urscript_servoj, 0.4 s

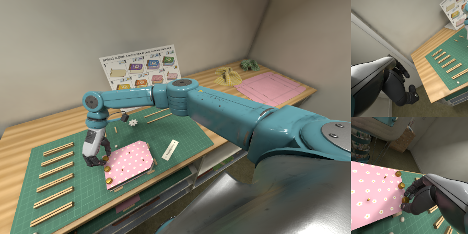R joints 84 6 -87 60 113 -73 -77, 479 42 57, 0 0 -100, -55 83 0, 20, tips 16 29 125, 24 64 126, 7 64 125. L joints 59 109 -19 123 104 -77 27, 362 417 355, 0 0 -100, -100 0 0, 13, tips 17 -27 107, 17 -67 108, 6 -44 74. Torso joints 285. Base. Head -37 47. Camera 141 -48 519, 54 -41 -73, -60 -80 0
servoj([1.4576, 0.1100, -1.5155, 1.0527, 1.9654, -1.2703, -1.3431]) # right
rq_move(203) # right
set_thumb([0.016, 0.029, 0.125]) # right
set_index([0.024, 0.064, 0.126]) # right
set_middle([0.007, 0.064, 0.125]) # right
servoj([1.0355, 1.9051, -0.3250, 2.1543, 1.8116, -1.3416, 0.4629]) # left
rq_move(220) # left
set_thumb([0.017, -0.027, 0.107]) # left
set_index([0.017, -0.067, 0.108]) # left
set_middle([0.006, -0.044, 0.074]) # left
set_torso([0.285])
set_base([0.000, 0.000, 0.0000])
set_head([-0.6441, 0.8213])

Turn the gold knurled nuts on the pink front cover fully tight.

servoj([1.4506, 0.1184, -1.5167, 1.0630, 1.9587, -1.2544, -1.3297]) # right
rq_move(255) # right
set_thumb([0.016, 0.041, 0.122]) # right
set_index([0.023, 0.058, 0.124]) # right
set_middle([0.006, 0.058, 0.124]) # right
servoj([1.0324, 1.9034, -0.3219, 2.1536, 1.8104, -1.3427, 0.4640]) # left
set_index([0.018, -0.067, 0.108]) # left
set_base([0.000, 0.000, 0.0002])
